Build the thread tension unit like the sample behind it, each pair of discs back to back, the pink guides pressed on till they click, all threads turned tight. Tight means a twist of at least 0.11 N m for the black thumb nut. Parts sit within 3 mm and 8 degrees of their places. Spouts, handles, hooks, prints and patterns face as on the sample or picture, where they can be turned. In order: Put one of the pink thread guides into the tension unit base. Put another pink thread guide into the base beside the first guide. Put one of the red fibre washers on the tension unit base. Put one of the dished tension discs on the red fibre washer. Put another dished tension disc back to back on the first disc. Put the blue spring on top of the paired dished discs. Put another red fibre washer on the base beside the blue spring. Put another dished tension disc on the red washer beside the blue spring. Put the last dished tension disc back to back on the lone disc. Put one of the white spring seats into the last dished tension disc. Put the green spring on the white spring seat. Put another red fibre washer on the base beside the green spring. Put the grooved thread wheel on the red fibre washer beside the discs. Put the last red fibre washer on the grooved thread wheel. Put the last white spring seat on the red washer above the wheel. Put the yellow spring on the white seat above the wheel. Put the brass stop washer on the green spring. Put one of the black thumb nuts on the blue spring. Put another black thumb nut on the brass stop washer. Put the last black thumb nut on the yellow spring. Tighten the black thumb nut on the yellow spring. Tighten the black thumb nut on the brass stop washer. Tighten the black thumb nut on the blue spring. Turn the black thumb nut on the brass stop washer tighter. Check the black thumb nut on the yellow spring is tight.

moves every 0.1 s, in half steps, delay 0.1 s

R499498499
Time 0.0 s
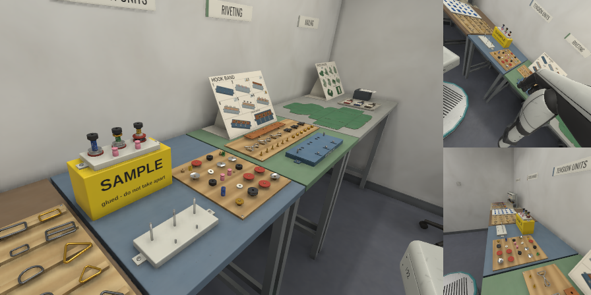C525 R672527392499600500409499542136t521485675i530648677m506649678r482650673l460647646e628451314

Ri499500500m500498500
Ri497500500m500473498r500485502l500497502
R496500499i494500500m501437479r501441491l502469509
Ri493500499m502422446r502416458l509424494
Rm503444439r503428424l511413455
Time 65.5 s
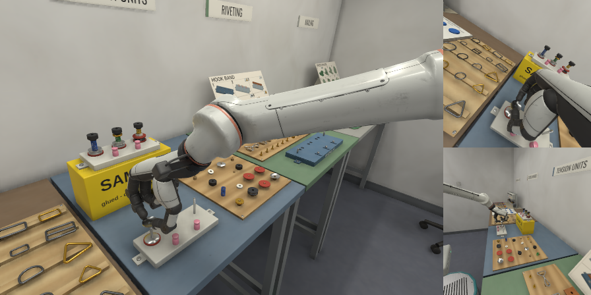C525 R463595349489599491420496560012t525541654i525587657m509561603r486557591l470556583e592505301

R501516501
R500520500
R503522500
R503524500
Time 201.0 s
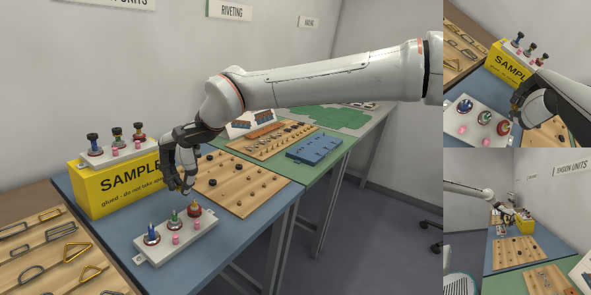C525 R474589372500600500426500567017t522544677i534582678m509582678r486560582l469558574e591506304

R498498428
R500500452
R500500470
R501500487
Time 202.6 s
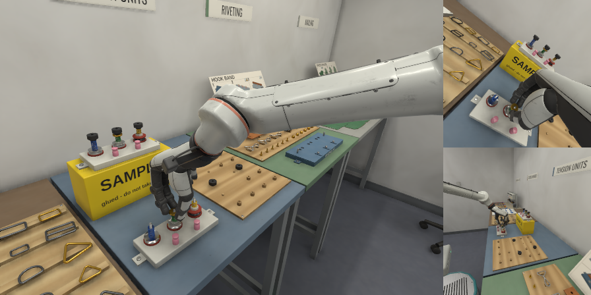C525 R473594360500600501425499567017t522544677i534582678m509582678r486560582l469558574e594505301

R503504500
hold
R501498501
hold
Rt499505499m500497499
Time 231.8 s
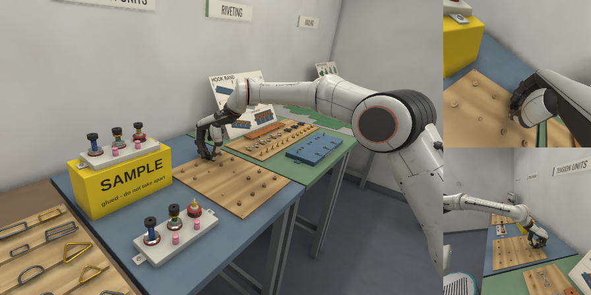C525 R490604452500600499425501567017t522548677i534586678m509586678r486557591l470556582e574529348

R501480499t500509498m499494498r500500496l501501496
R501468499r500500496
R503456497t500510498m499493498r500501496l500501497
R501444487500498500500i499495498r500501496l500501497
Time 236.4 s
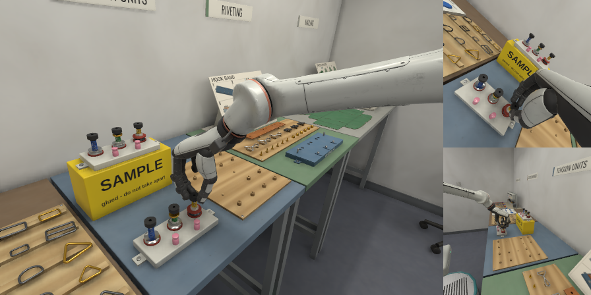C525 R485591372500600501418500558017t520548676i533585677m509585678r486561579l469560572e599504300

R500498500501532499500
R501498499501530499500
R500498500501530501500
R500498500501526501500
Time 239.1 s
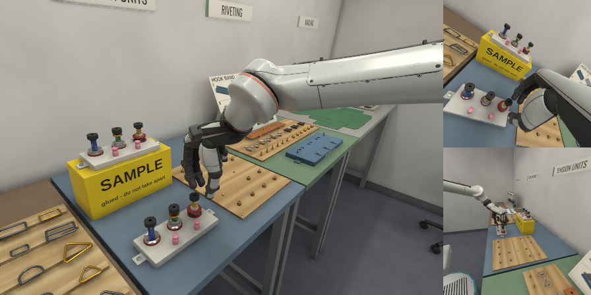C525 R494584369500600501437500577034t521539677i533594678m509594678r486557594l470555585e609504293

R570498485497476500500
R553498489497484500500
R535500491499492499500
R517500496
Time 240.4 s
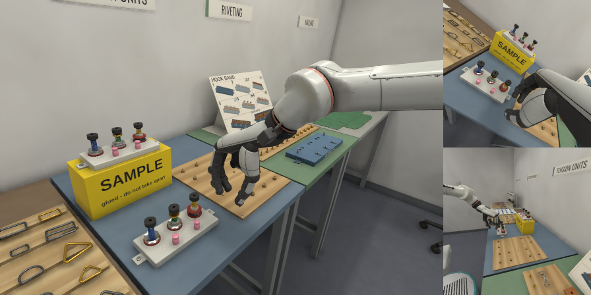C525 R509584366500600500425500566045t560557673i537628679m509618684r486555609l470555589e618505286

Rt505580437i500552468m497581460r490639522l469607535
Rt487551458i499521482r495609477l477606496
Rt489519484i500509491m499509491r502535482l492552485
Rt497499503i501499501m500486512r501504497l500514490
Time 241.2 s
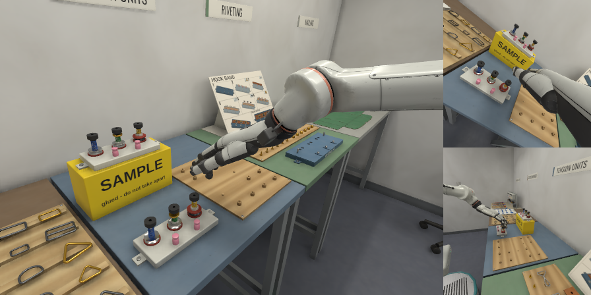C525 R509584366500600499425501566000t574628627i541678661m508601671r481616670l448629647e618505286

Ri500487507r504467431l522452435
R500498500t491496499i499491504l508494458
Rt499497502m500501491r500500495l500500486
R500502500t500497502r500502494l500501494
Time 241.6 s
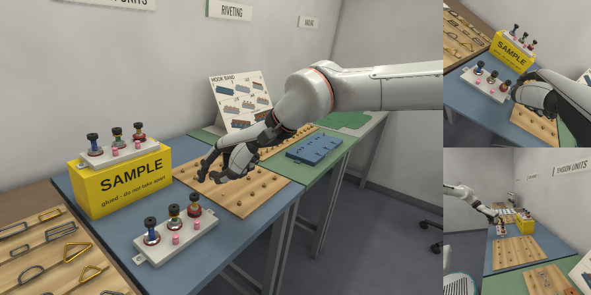C525 R509583366500600500425500567000t547613633i541658671m508555597r486552589l469553581e618505286

R501512501t500498501i500499501
R501524501r500500497
R500534500t499500499r500500499
R500536500
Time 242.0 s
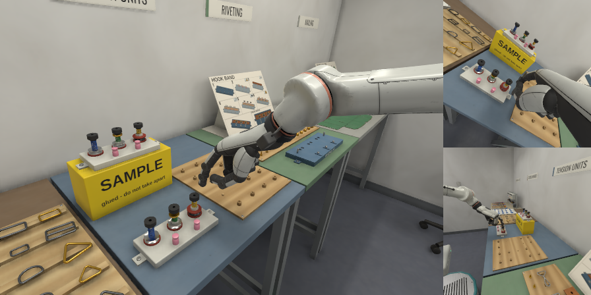C525 R509587366500600499425501567000t547611634i541656672m508557591r486553584l469554577e618505286

R503532500
R501522501
R500510500
hold
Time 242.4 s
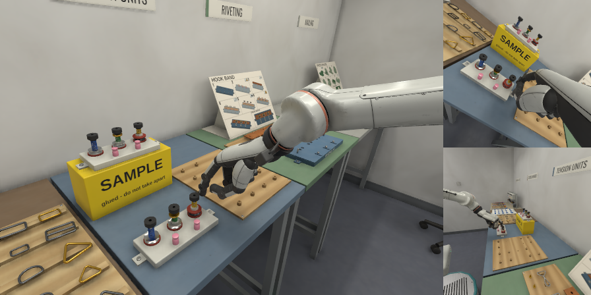C525 R509593366500600499425501567000t546611634i541656672m508557591r486554584l469554577e617505287

hold
hold
R506498476
R507500450
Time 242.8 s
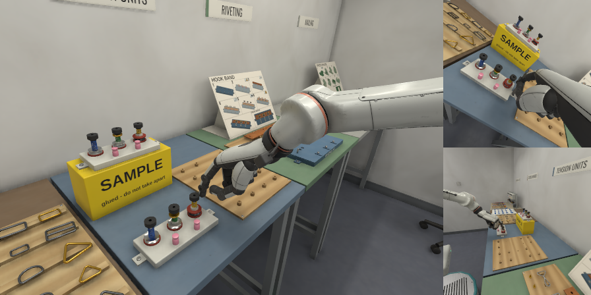C525 R509593364500600499425501566000t546611634i541656672m508557591r486554584l469554577e618505286

R496500451
R478500464
R464500486
R458500508i501502499
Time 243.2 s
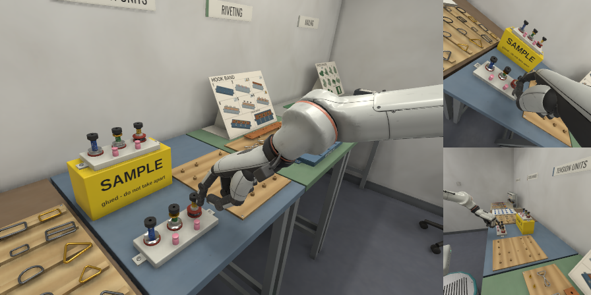C525 R506593356500600500426500567000t546611634i540650675m508557591r486554584l469554577e620505287

R463502529i502506498
R478502542
R504500544i498508497
R525500538i496505498
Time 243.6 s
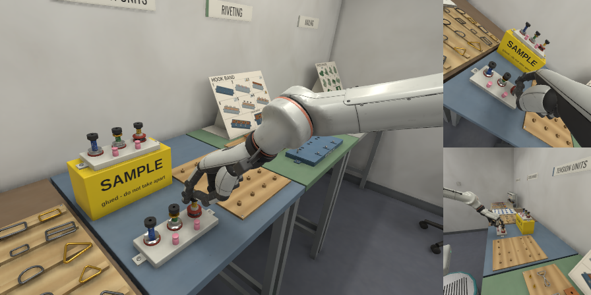C525 R500594363501600500424501565000t546611634i546659671m508557591r486554584l469554577e613504291

R541500518i495500500
R547500496i495497501
R541500475
R525500460i499495502
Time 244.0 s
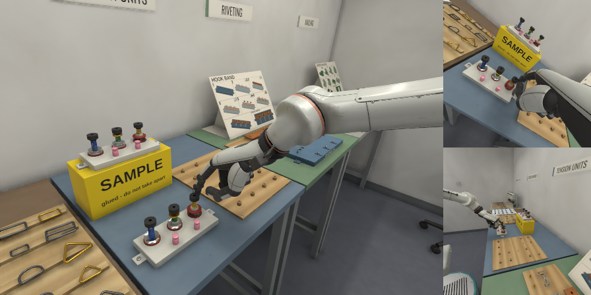C525 R509594363500600500425500567000t546611634i538661670m508557591r486554584l469554577e619505286

R499500459i501496502
R478500467i502495502
R462502485i503497501
R456502507i504499500
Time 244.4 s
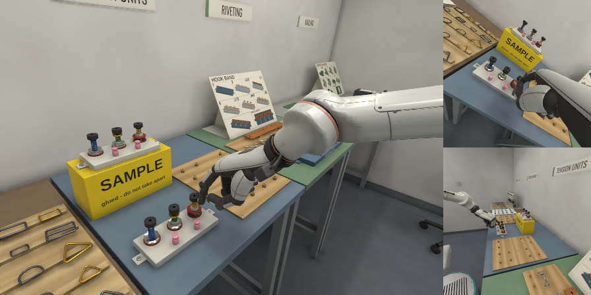C525 R506594356500600500426500567000t546611634i537650674m508557591r486554584l469554577e620505287

R463502526i505504499
R475504542i504510498
R501502547i500511497
R525500541i499509497
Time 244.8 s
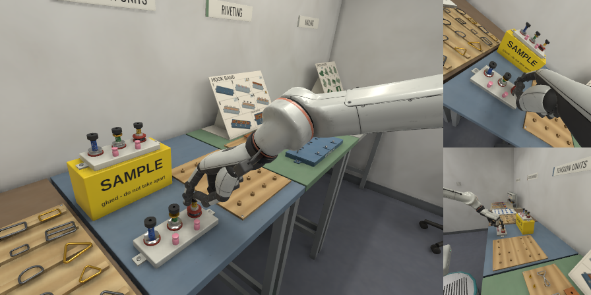C525 R500594362501600500424501565000t546611634i547656672m508557591r486554584l469554577e613504291

R544500520i497503499
R549500496i496499501
R540500474i495497502
R525500460i497495502
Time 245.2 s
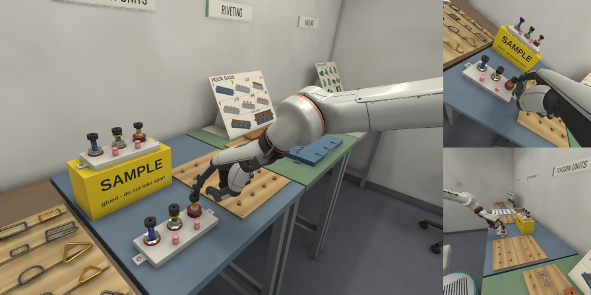C525 R509594363500600500426500567000t546611634i540665669m508557591r486554584l469554577e618505286

R501500457i500493503
R478500464i502493502
R462502482i505493502
R455504505
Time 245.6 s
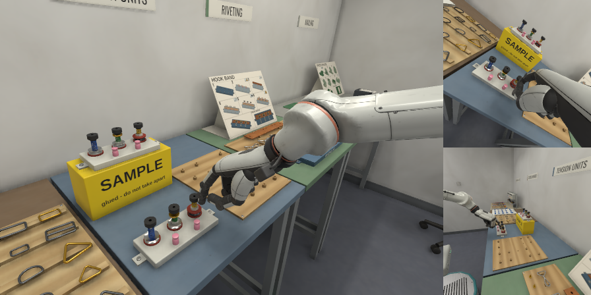C525 R506594356500600500426500567000t546611634i537650674m508557591r486554584l469554577e620505287

R463502526i504502499
R477504541i503508498
R502502548i500510498
R525500544i499510497
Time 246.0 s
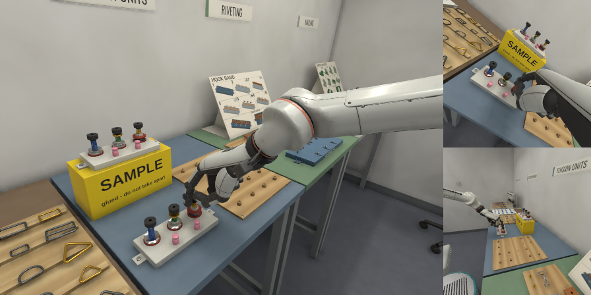C525 R500594362501600500424501565000t546611634i548655672m508557591r486554584l469554577e613504291

R547500526i493503499
R557500508i495498501
R540500501i495496502
Ri498496502
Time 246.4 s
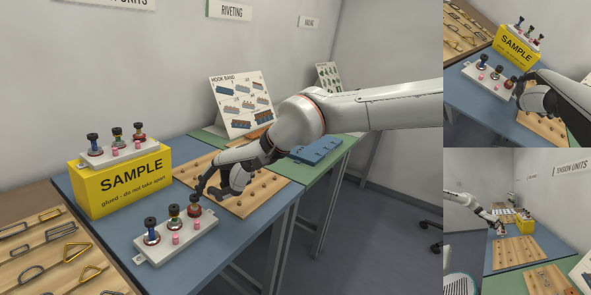C525 R509594366500600500425500566000t546611634i541659671m508557591r486554584l469554577e617505287

Ri499497501
R500500500i501498501
hold
hold
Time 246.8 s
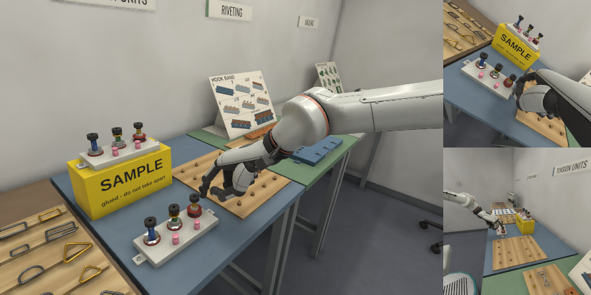C525 R509594366500600500425500566000t546611634i541656672m508557591r486554584l469554577e617505287

R504500477
R505500453
R495498452
R477498466
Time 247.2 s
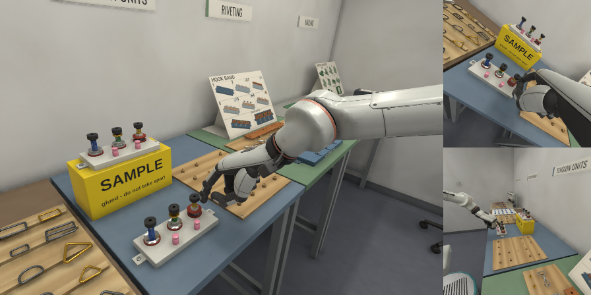C525 R509594358500600500426500567000t546611634i540656673m508557591r486554584l469554577e621506285

R463500488
R456500507
R465500527i501505498
R478502542
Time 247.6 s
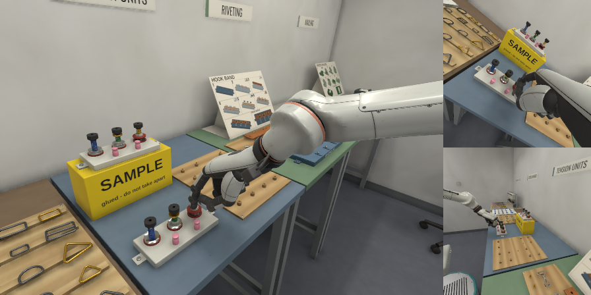C525 R501594358501600500425501566000t546611634i544651674m508557591r486554584l469554577e616504289

R501500547i497507497
R523496543i496506498
R533486532i495501499
R528476520i496498501
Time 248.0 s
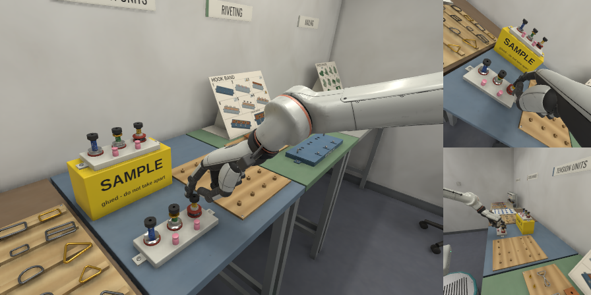C525 R503594365501600499425501566000t546611634i542661670m508557591r486554584l469554577e613504291

R515460511i498497501
R501452499i500497501
R484464470
R470486441i501499501
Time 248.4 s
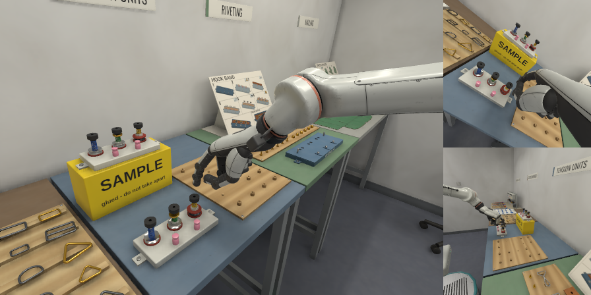C525 R504585365500600499425500567000t546611634i540656672m508557591r486554584l469554577e616504288

R467512438
R475532453
R487542472
R495538490
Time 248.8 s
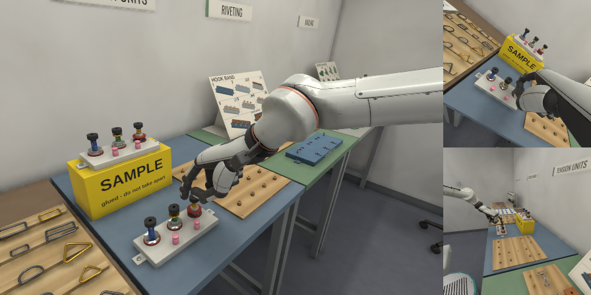C525 R499591354501600500425500567000t546611634i541656672m508557591r486554584l469554577e616504290

R500522500
hold
hold
hold
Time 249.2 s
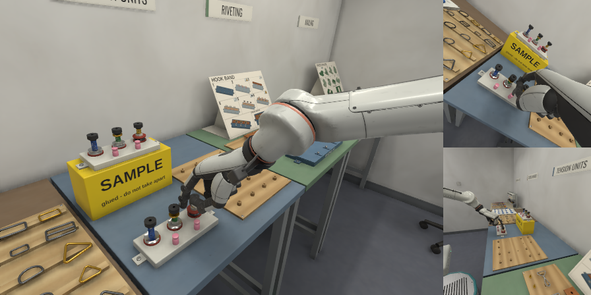C525 R498593354500600500425501566000t546611634i541656672m508557591r486554584l469554577e616504290

R506500476
R506500452
R495500449
R478500464i502500500
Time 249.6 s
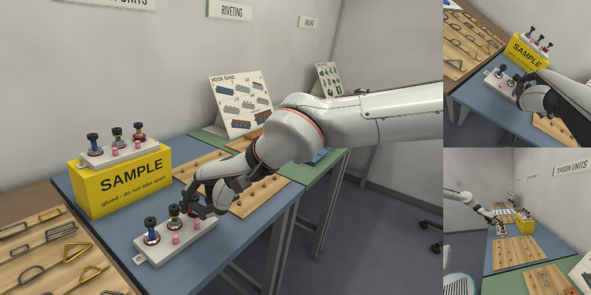C525 R499593347500600500426500567000t546611634i539655673m508557591r486554584l469554577e619505289

R464500486i502501499
R458500508i502502499
R465500527
R478502542i500508497
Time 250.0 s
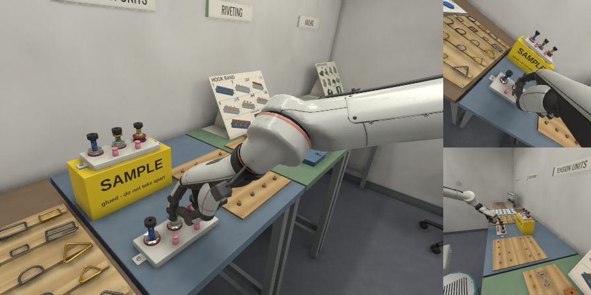C525 R491594346501600500425501566000t546611634i544651674m508557591r486554584l469554577e613504293

R501500547i498508497
R525500538i497505498
R541498518i496500500
R548498497i496499501
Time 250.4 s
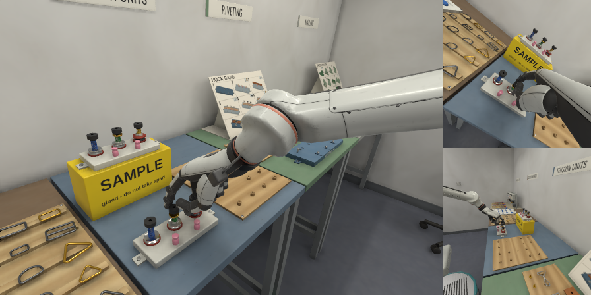C525 R492594353501600499425501566000t546611634i543662669m508557591r486554584l469554577e611504293

R541500475
R525500460i499496502
R499500459i501494503
R477500466i502493503
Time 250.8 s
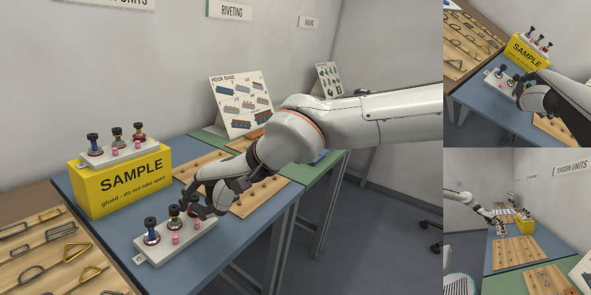C525 R499594347500600500426500568000t546611634i535659671m508557591r486554584l469554577e620505289

R461502484i503495502
R455502505i504499500
R465500527i505502499
R478504542i504510496
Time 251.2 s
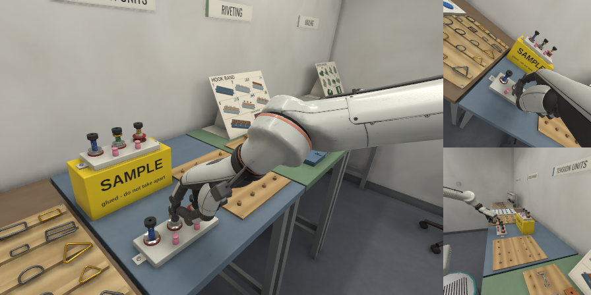C525 R491594346500600500425500566000t546611634i543646676m508557591r486554584l469554577e613504292

R502502548i500511496
R525500541i496509497
R542498519i494503500
R548500495i496499501
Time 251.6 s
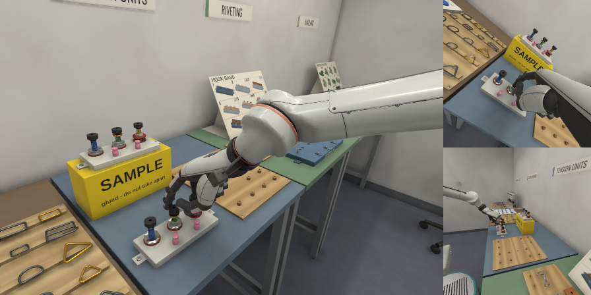C525 R493594353500600499425501566000t546611634i543663669m508557591r486554584l469554577e612504292

R540500474i497496502
R523500462
R502500459i501493503
R480500466i502493503
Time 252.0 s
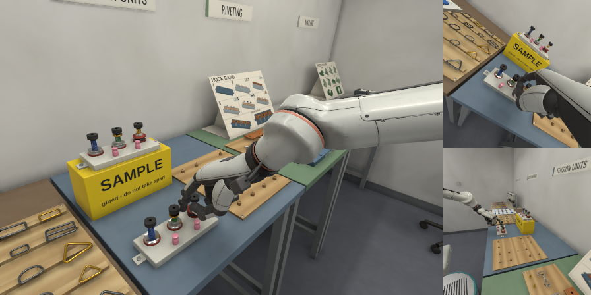C525 R499594347499600500426500568000t546611634i535658672m508557591r486554584l469554577e620505289

R462502482i503495502
R455502505i504498500
R465500527i505502499
R478504542i503505498
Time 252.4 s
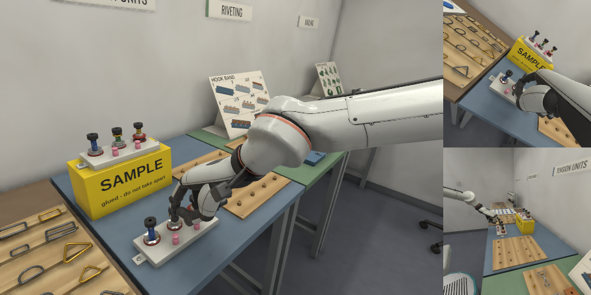C525 R491594346500600500425500566000t546611634i543646675m508557591r486554584l469554577e613504292

R502502545i500507498
R525500541i499508497
R548498527i496505499
R559500510i495499501
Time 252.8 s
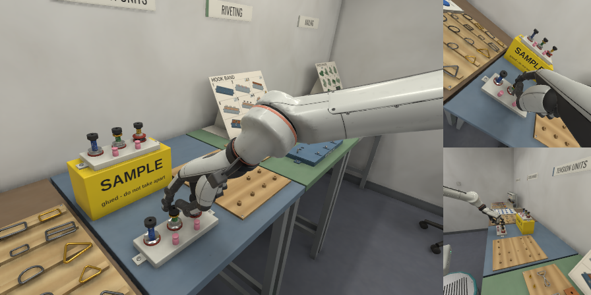C525 R494594354500600500424501565000t546611634i546663669m508557591r486554584l469554577e612504292

R541500499i494497501
R516500501i495495502
Ri498497501
hold
